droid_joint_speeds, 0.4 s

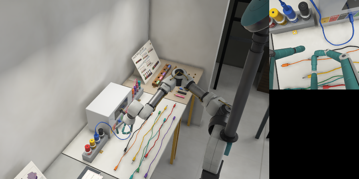R joints 102 27 -109 111 74 -73 -143, 626 -26 1039, 35 -1 -94, -60 -77 -22, 18, tips 0 -33 200, 6 3 200, -5 3 200. Torso joints 431. Base. Camera -9 978 2341, 37 -69 -62, -88 -47 0

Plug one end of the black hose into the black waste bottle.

[-0.33, 0.16, 0.20, -0.39, 0.61, 0.19, 0.00, 0.90, 0.000, 0.000, 0.000, 0.000, 0.000, 0.000, 0.000, 0.000, 0.000, 0.000, 0.000, 0.000, 0.000]
